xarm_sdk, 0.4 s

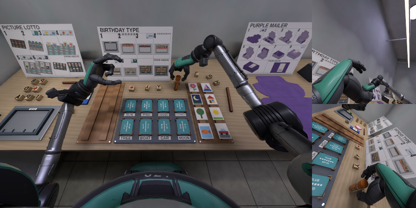R 585 -124 94, -1 0 -100, 34 94 0, 40, tips 15 19 124, 24 75 125, 6 74 125, -10 40 66, -22 39 60. L 454 145 243, 0 -100 0, -77 0 -64, 66, tips 15 -6 124, 24 -87 126, 6 -87 126, -10 -40 66, -21 -39 59. Base. Head 0 48. Camera 127 0 493, 57 0 -82, 0 -100 0
right.set_servo_cartesian([584.5, -124.4, 94.1, 180.0, -0.3, 160.3])
right.set_gripper_position(355)
right.move_thumb(15.0, 19.3, 124.0)
right.move_index(23.7, 74.6, 125.3)
right.move_middle(6.4, 74.1, 125.3)
right.move_ring(-9.9, 40.1, 66.1)
right.move_little(-21.7, 39.3, 59.7)
left.set_servo_cartesian([453.8, 144.8, 242.9, -90.0, -50.0, 179.8])
left.set_gripper_position(584)
left.move_thumb(15.0, -6.2, 124.4)
left.move_index(23.8, -87.1, 125.7)
left.move_middle(6.4, -87.2, 125.6)
left.move_ring(-9.7, -40.2, 65.9)
left.move_little(-21.2, -38.9, 59.4)
base.move(0.0, 0.0, 0.0)
head.move(0.1, 48.4)

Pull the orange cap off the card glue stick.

right.set_servo_cartesian([584.6, -124.5, 93.9, 179.9, -0.3, 160.3])
right.set_gripper_position(266)
right.move_thumb(15.0, 24.3, 124.0)
right.move_index(23.7, 69.6, 125.3)
right.move_middle(6.4, 69.1, 125.3)
right.move_ring(-9.9, 40.1, 66.2)
right.move_little(-21.5, 39.3, 59.8)
left.set_gripper_position(582)
left.move_thumb(15.1, -6.7, 124.4)
left.move_index(23.8, -87.3, 125.7)
left.move_middle(6.4, -87.3, 125.6)
left.move_ring(-9.7, -39.9, 65.8)
left.move_little(-21.0, -38.8, 59.4)
base.move(-0.1, 0.1, 0.0)
